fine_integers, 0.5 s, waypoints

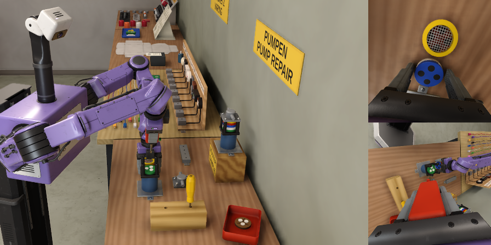R 469 -86 345, -20 52 -83, -28 78 56, 46. L 368 201 15, 0 0 -100, 91 41 0, 71. Base. Camera 810 -1220 938, -19 89 -43, 97 22 4
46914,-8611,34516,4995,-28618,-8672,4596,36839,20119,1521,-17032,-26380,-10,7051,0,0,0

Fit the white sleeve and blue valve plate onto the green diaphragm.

46847,-8649,34600,5041,-28680,-8672,3599,36785,20104,1430,-17049,-26397,-28,5351,-2,0,-6
